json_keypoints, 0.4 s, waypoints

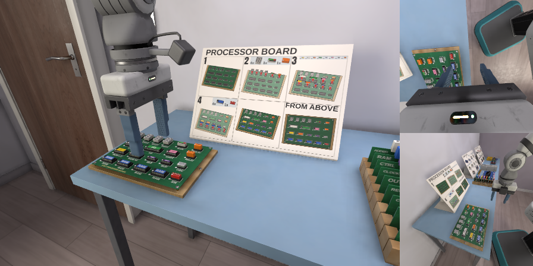R 382 -121 154, 0 -1 -100, -91 42 0, 65. Base. Camera 46 -226 324, 90 5 -44, 2 -100 -6
{"arm": {"points": [382.7, -120.2, 273.7, 421.1, -138.8, 153.8, 343.7, -103.4, 153.7]}, "base": [0.0, 0.0, 0.000]}

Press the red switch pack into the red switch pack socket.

{"arm": {"points": [371.9, -116.8, 279.1, 412.3, -135.9, 158.9, 330.3, -98.5, 159.3]}, "base": [0.0, 0.1, 0.000]}
